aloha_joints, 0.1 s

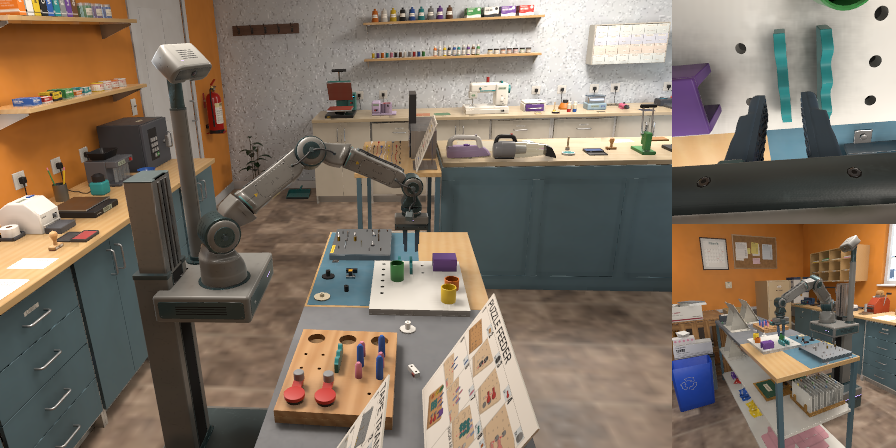R joints -34 52 -28 70 24 64 96, 661 207 102, 0 0 -100, -100 2 0, 25. Torso joints 532. Base. Camera 593 -1512 814, -10 94 -34, 99 9 -4
[-0.598, 0.910, -0.492, 1.220, 0.425, 1.115, 1.676, 0.23, 0.532, 0.000, 0.000, 0.000]

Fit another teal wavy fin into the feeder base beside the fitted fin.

[-0.594, 0.933, -0.482, 1.232, 0.433, 1.080, 1.671, 0.23, 0.532, 0.000, 0.000, 0.000]
